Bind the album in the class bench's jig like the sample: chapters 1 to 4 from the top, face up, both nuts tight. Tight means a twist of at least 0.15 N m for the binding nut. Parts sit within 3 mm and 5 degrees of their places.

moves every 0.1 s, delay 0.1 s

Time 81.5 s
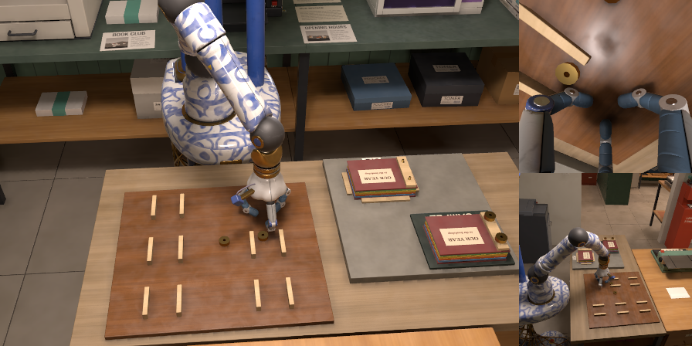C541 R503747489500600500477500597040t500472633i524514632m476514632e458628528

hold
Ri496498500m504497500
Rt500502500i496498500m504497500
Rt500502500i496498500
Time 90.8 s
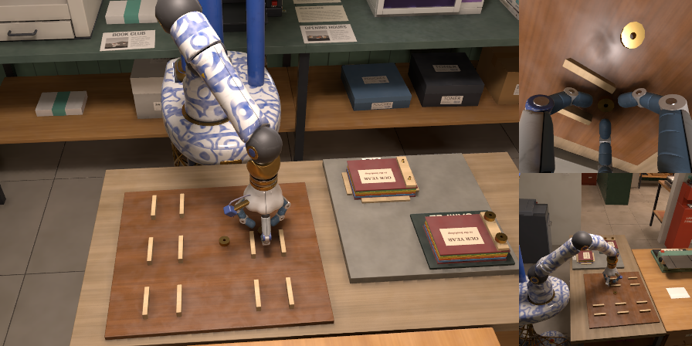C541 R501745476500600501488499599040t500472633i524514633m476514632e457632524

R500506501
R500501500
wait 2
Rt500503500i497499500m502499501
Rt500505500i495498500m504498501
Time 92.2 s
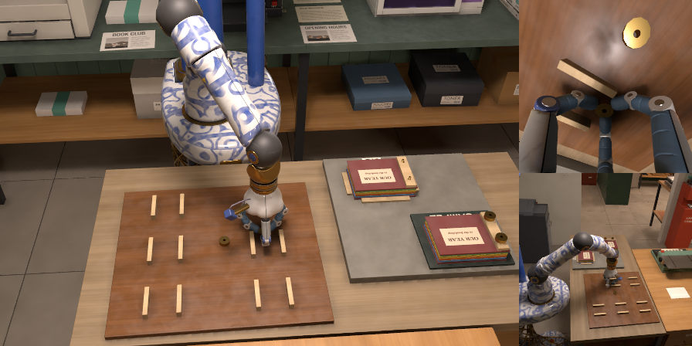C541 R501747476500600500488500599022t500480633i515508634m484509634e457633523

Rt500503497i494497495m507497495
hold
Rm506497496
hold
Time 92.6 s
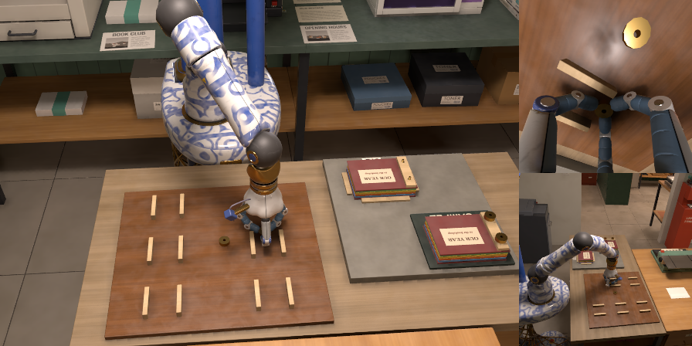C541 R501747476500600500488500599020t500480632i514508633m484508633e457633523

hold
R500495500
R500488500
R502478501500499500500
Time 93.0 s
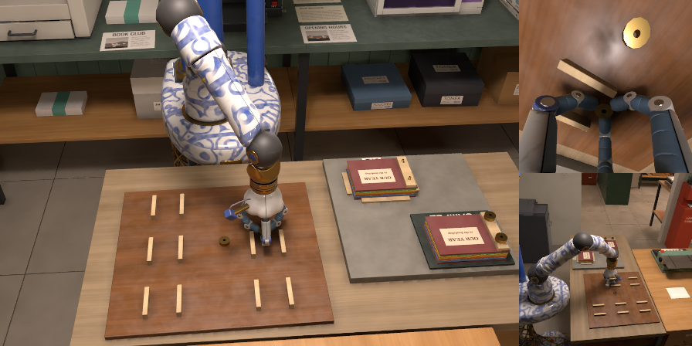C541 R501746476500600500488500599020t500480632i514508632m484508632e457633523

R506470503500497500500
R520470509500494500500
R534476515500490500500
R544487518500488500500
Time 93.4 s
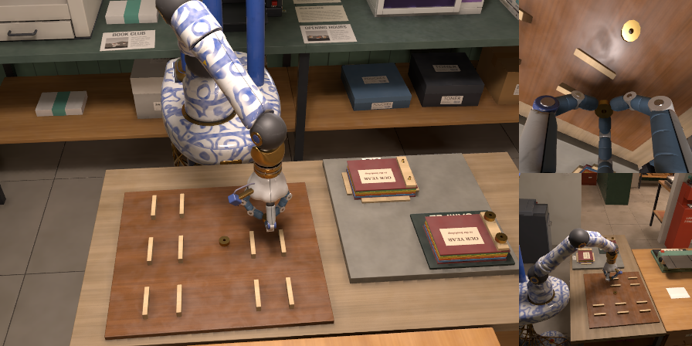C541 R505735478500600500483500599020t500480632i514508632m484508632e458628528

R548495520500487500500
R549500521501486500500
R549500521501485500500
R548501521500484500500
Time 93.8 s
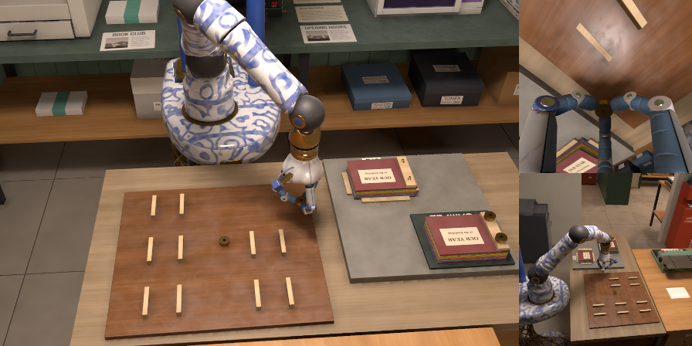C541 R523732486500600500467500594020t500480632i514508632m484508632e467629528

R548500521500484500500
R549500521500484499500
R549500521500484499500
R548500521500484500500
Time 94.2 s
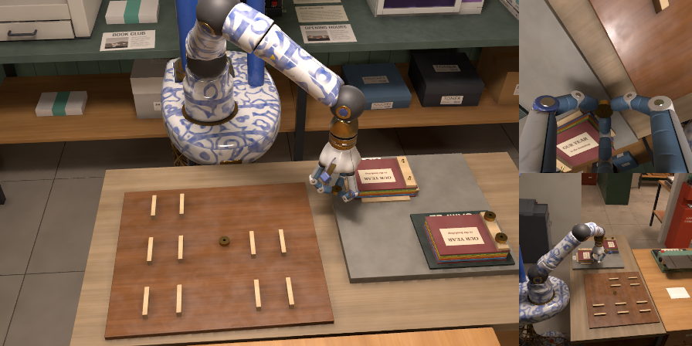C541 R547732497500600500442500582020t500480632i514508632m484508632e479633525

R549500521500485499500
R549500521500486499500
R548500521500488499500
R547500520499489499500
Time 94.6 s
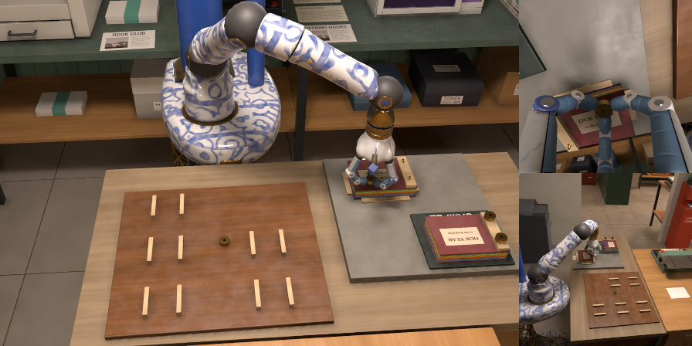C541 R568732506500600501425499566020t500480632i514508632m484508632e494640524

R544500519499491499500
R534500515500495500500
R522500510500498500500
R511500505500499499500
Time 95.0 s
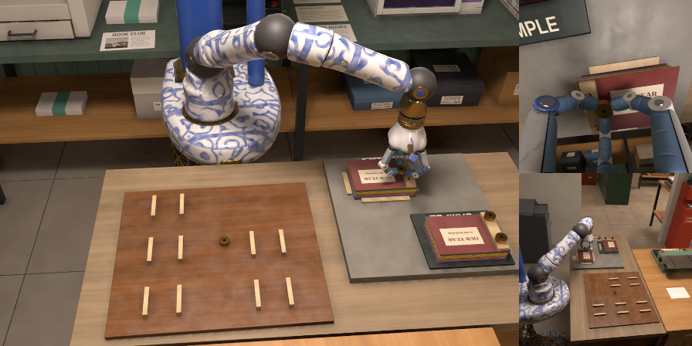C541 R585732514500600500417500556020t500480632i514508632m484508632e509648527

hold
hold
hold
hold
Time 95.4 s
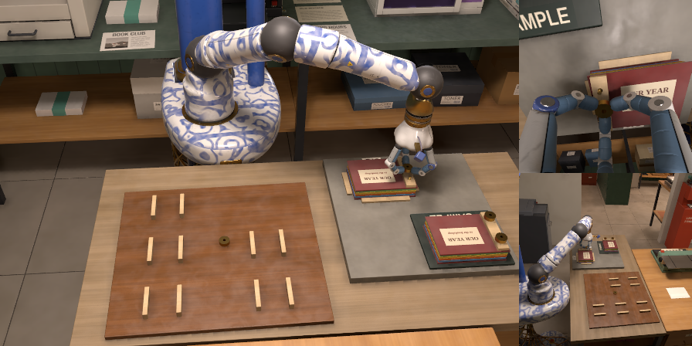C541 R589732516500600500417500555020t500480632i514508632m484508632e511650528

R501500495t500505497i492495495m508496495
R502500491t500507496i490494493m511495493
R503501490499500500500
R503501490i490494493
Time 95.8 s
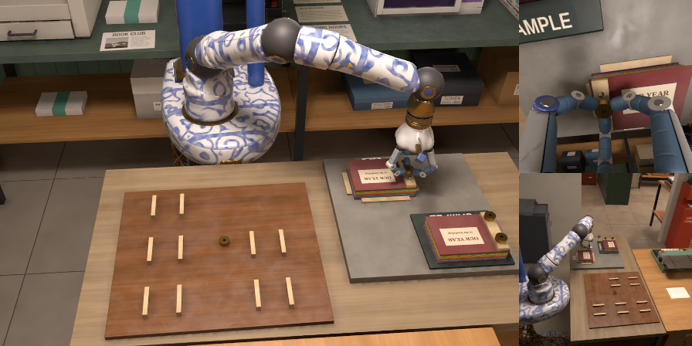C541 R590732514500600500417500555019t500480632i514507632m485508632e511651528

R502501494500503500500m510495494
R501502498500506500500
R500502500499510499500
R501501501500515499500
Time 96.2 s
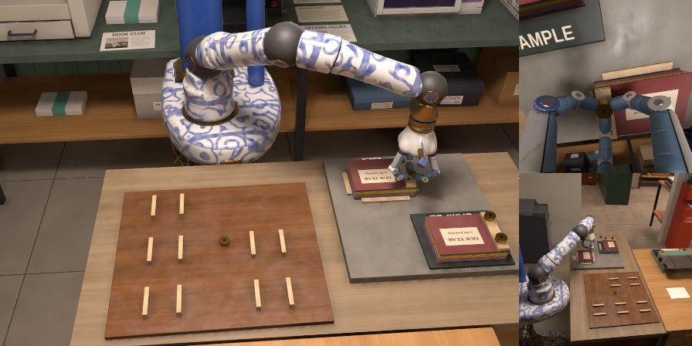C541 R591733511500600500419500559019t500480632i514507632m485508632e513653528

R500501501500524500500
R500501502500534500500
R499501502500545500500
R499501501500553500500
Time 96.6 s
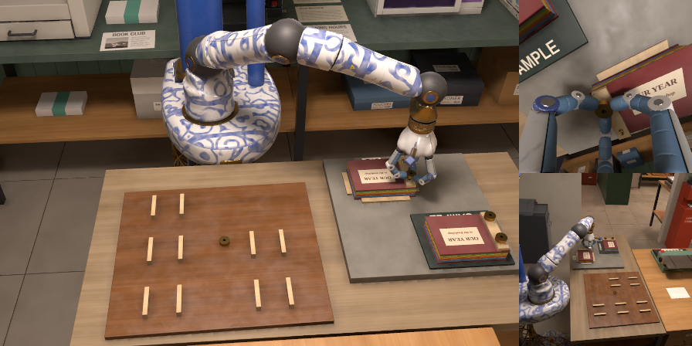C541 R591734512500600499446501584019t500480631i514507632m485508632e513651529

R499500499500556500500
R500500499500557499500
R501500499500557499500
R501499499500557500500
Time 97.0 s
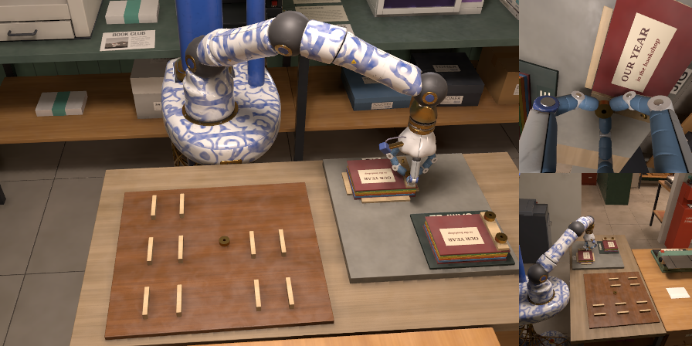C541 R591734512499600500515500599019t500481631i514507632m485508632e515649533

R502499499500557500500
R502499500500558499500
R501500500500558499500
R500500500500557500500
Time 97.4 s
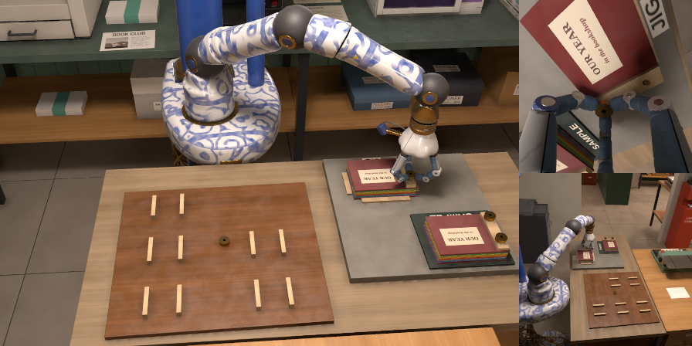C541 R591734512500600500590500543019t500480632i514507632m485508632e518647538

R500499499500557500500
R500499499500556499500
R500500499500557499500
R499500499500557500500
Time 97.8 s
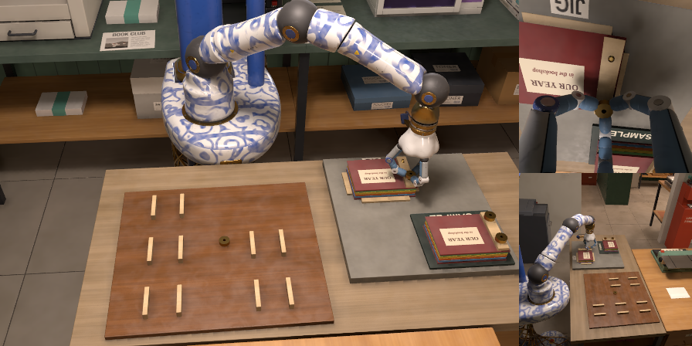C541 R592734511500600500595500469019t500480632i514507632m485508632e520646542

R499499499500557500500i489495493m509494494
R499499499500556499500
R499499500500557499500
R499500500500557500500
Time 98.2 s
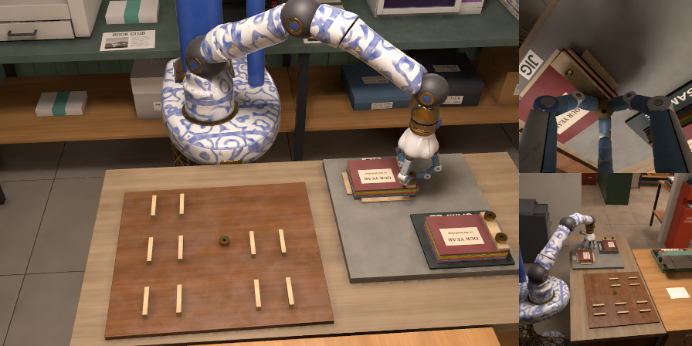C541 R591734511500600501528500404019t500480632i514507632m485508632e523645546

R499500500500557500500
R499500500500557499500
R498499500500557499500
R499499500500557500500
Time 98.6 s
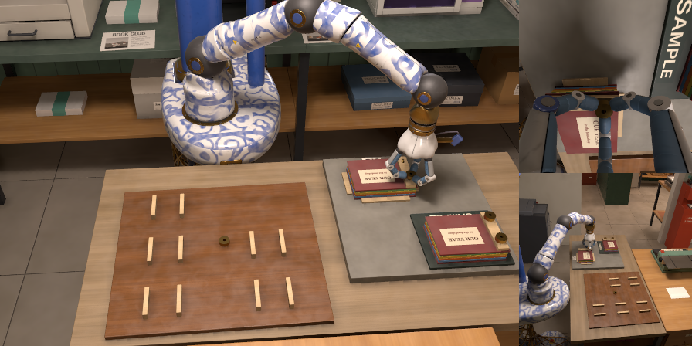C541 R591734511501600500445501417019t500480632i514507632m485508632e525644551

R499500501500557500500
R499500501500557500500
R499499501500557500500
R500500501500553500500
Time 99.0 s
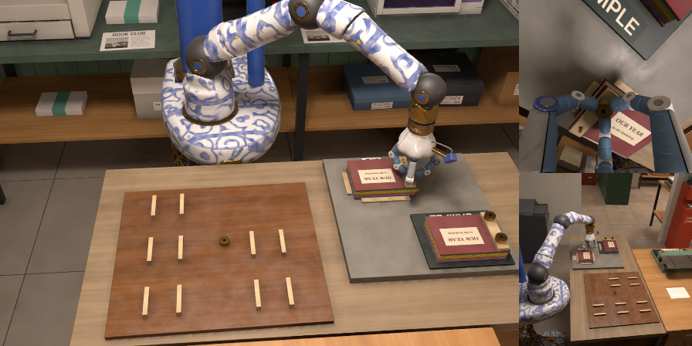C541 R591734511501600500402501478019t500480632i514507632m485508632e527645556

R500500501500533500500
R499499500500511500500
R499500500
R500500500
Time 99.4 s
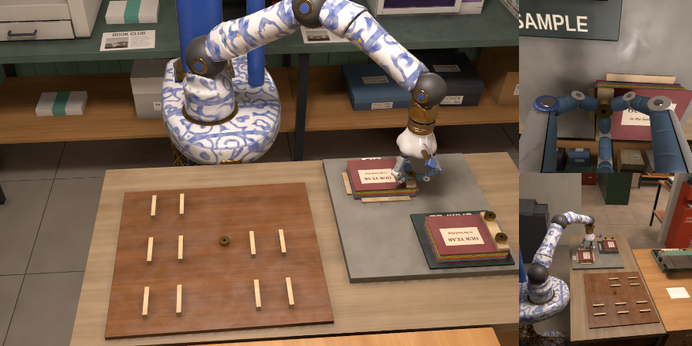C541 R590734511500600500408500539019t500480632i514507632m485508632e529645559

R500500500500500500500t500505498i492496495m508496496
R500500500500499500500t500502499i497498498m503499498
R500500500500495500500t500499500i501500500m500500499
R501500500500484500500i501501500m499500500
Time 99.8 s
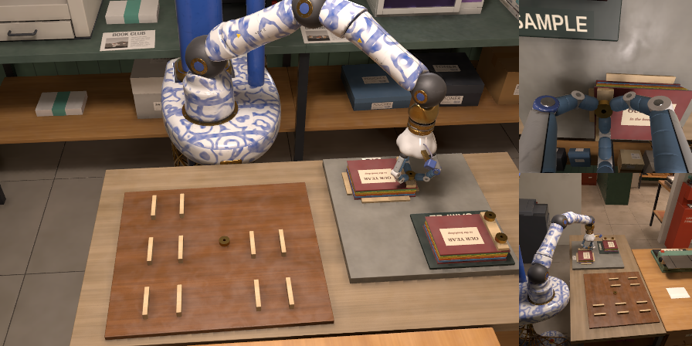C541 R591734511500600500408500539020t500480632i514507632m484508632e529646559

R501500499500471500500t500498500i501501500m499501500
R501499499500458500500t500498500i502501500m498501500
R501499499500449500500t500495500i505502500m496503500
R500500500500444501500t500497500i506503499m496504499
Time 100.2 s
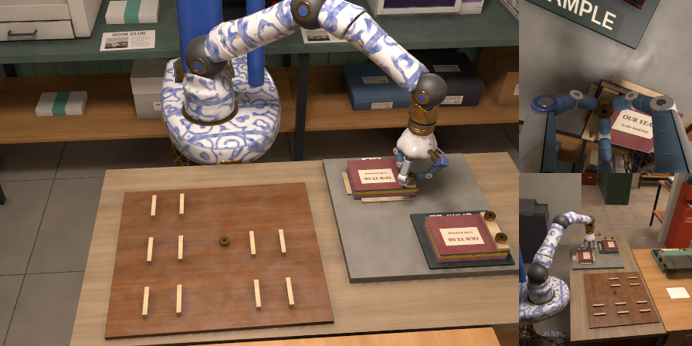C541 R591735511500600500400500498025t500478632i516509633m482509633e528645556

R500500500500443501500i504503500m497503500
R500500500500443500500
R500500500500443500500
R499499500500443500500
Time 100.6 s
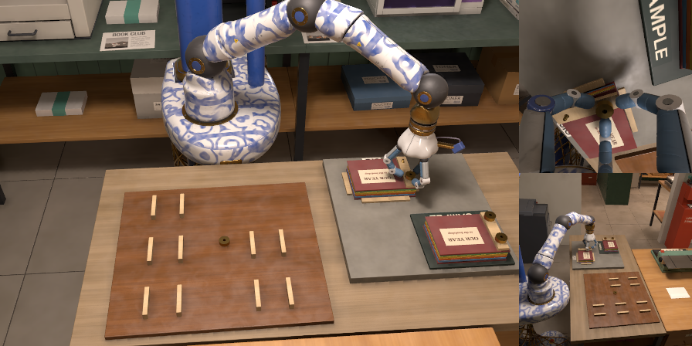C541 R591735511500600500436500424034t500475632i521512632m478512632e526645552

R500499500500443500500
R500500500500444501500
R500501500500444501500t500500501
R500500500501444500500
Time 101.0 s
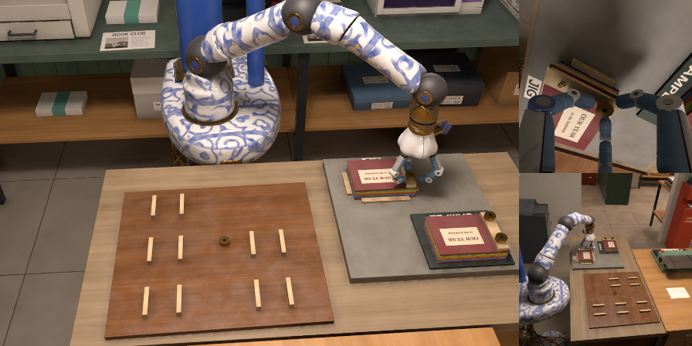C541 R591734511500600500516500401034t500475632i521512633m478512632e523645548

R499500500501444500500
R499500500500443501500
R500500500500443501500
R500499500500444500500
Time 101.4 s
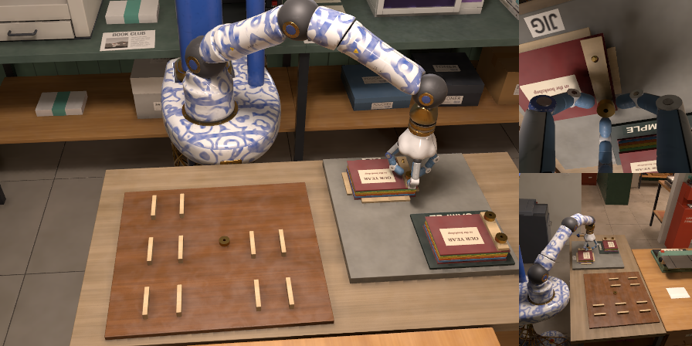C541 R591735511500600500586500448034t500475633i521512633m478512632e520645543

R500500500500444500500
R500500500500444500500
R500500500500444500500
R500500500500444501500
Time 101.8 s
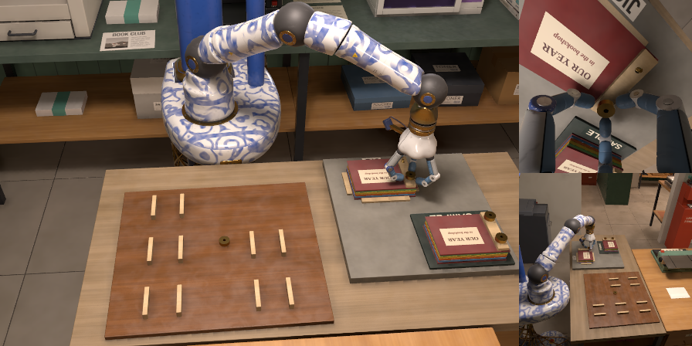C541 R591735511500600500595500531034t500475633i521512633m478512632e518647538

R500500500500444501500
R500500500500444500500
R499500501500444500500e493506487
R499500501500444500500
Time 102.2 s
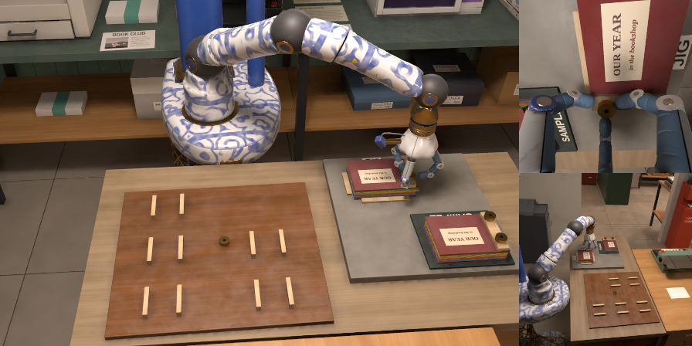C541 R591735511500600500548500587034t500475633i521512633m478512632e516649534

R500500499500443500500
R500500500500444500500
R500500500500444501500
R500500500500443500500
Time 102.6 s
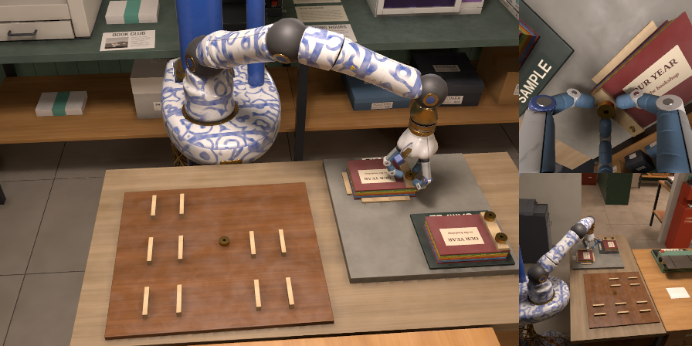C541 R591735511500600500456500590034t500475633i521512633m478512632e514652529

R500500500500447500500
R499500500500467500500
hold
hold
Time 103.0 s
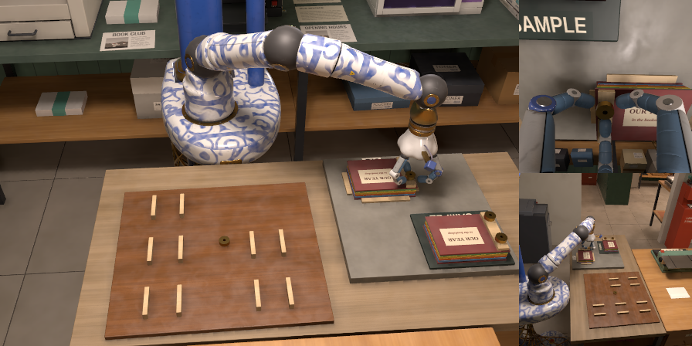C541 R591735511500600500408500539034t500475633i521512633m478512632e513654526

hold
Rt500505500i496497500m504498500
R501499501500502500500
R501499501500505500500t500505500i496497500m504498500
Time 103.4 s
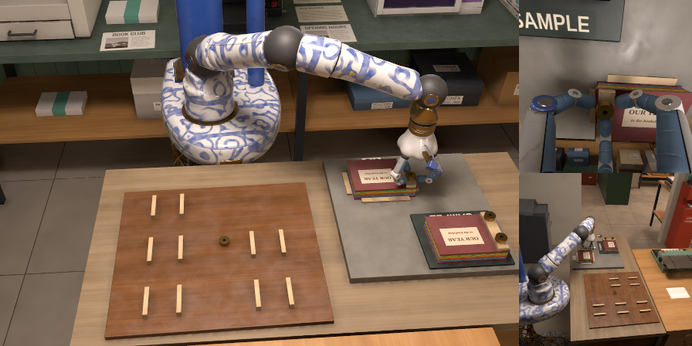C541 R591735511500600500408500538030t500477633i520511633m480512633e512654526

R500500500500511500500t500504500i496498500m504498500
R500500500500530500500t500500499i498499499m502499499
R500500500500548500500t500503496i493496495m507496495
R500500500500556500500t500507495i488494492m511493492
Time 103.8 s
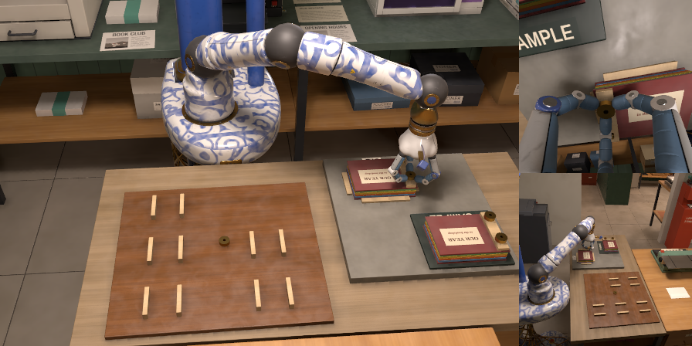C541 R591735511500600501419500559023t500481633i517509633m483510633e513653528

R500499500500559500500t500507496i488494492m511493493
R500499500499559499500
R500499500499559499500t500505497m509494494
R500499500500559500500i489496494
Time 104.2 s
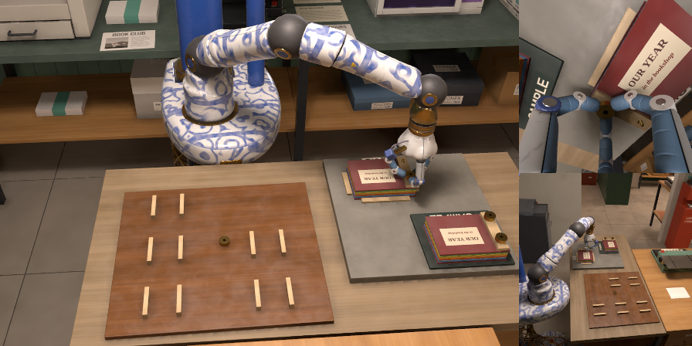C541 R591735511501600500504500600019t500483631i516507631m485509631e515650532

R500499500501559500500t500504498i490497495m508494495
R500499500500558500500m507495496
R500499500500558500500t500504498i491497495
R500499500500558499500t500503498i491498495m506495496
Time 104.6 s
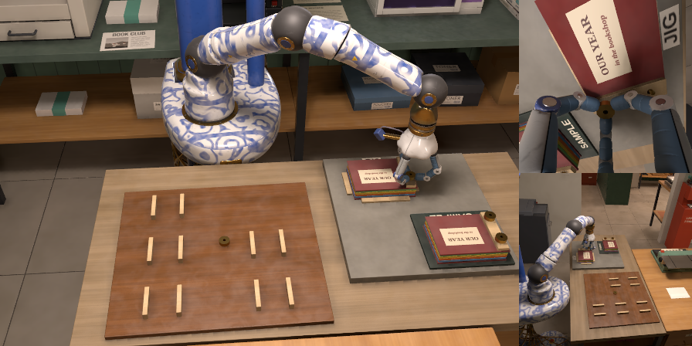C541 R591735511500600500580500560019t500482631i516507632m485509631e517648536

R500499499500559499500i492498496m506496496
R500499499500559500500
R500499500500558500500i493498496
R500499500500558499500
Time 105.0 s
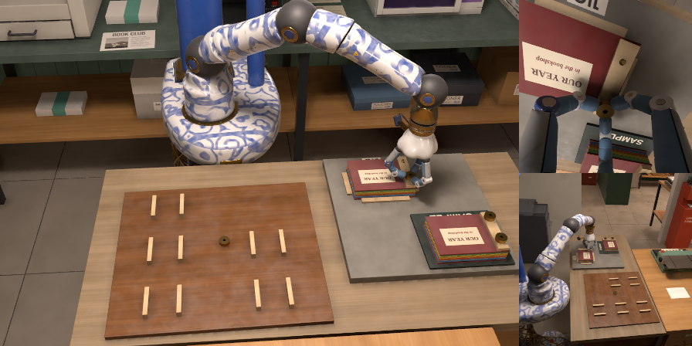C541 R591735511500600500597500476020t500482631i516507632m485509632e520646541

R500499500500559499500e504498507
R500499500500558500500
R500499500500558500500
R500499500500559499500
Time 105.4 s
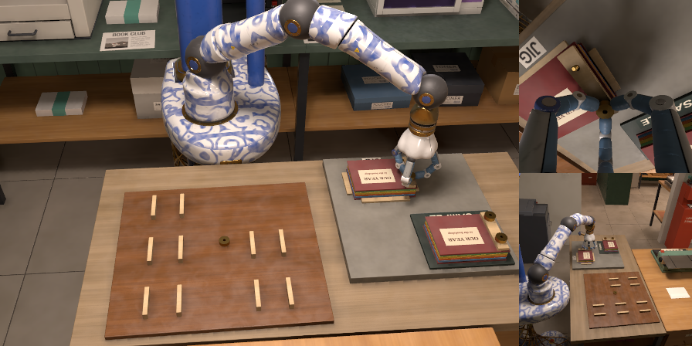C541 R591735511500600500542500409020t500482631i516507632m485509632e522645545

R500499500500558499500
R500499500500558500500
R500499500500558500500
R500499501500559500500
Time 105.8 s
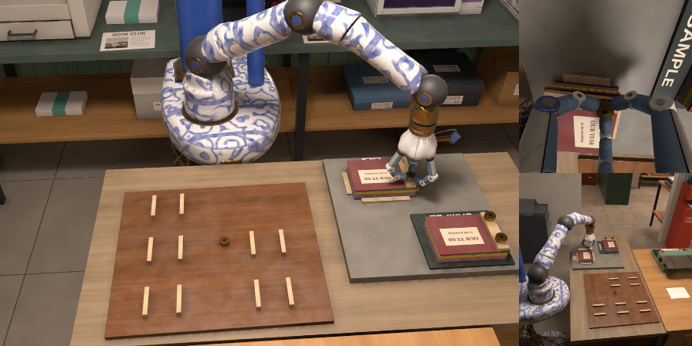C541 R591735511500600500456500410020t500482631i516507632m484509632e524645549

R500499501500559500500
R500499500500558500500
R500499500500558500500
R500499500499558500500
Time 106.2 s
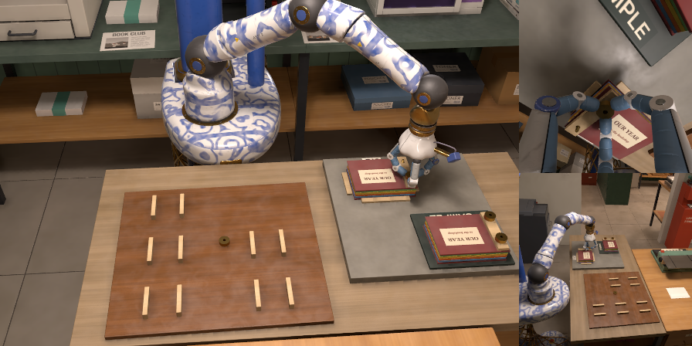C541 R591735511500600501406500467020t500482631i516508632m484509632e527646554

R500499500499554500500
R500499500500534499500
R500499500500512500500
Rt500502499i494499497m505496496
